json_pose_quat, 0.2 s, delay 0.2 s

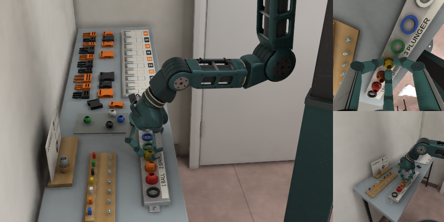R 297 190 34, 0 0 -100, -89 -45 0, 25, tips 0 -22 152, 19 11 153, -16 9 152. Base. Camera -186 1033 738, 39 -77 -51, -89 -46 0
{"arm": {"position": [0.297, 0.190, 0.034], "rotation": [0.000, 0.853, -0.522, 0.000], "gripper": 0.025, "thumb": [0.000, -0.022, 0.152], "index": [0.019, 0.011, 0.153], "middle": [-0.016, 0.009, 0.152]}, "base": [0.000, 0.000, 0.000]}

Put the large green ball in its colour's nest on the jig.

{"arm": {"position": [0.298, 0.190, 0.047], "gripper": 0.037, "thumb": [0.000, -0.027, 0.152], "index": [0.023, 0.013, 0.153], "middle": [-0.023, 0.014, 0.152]}}
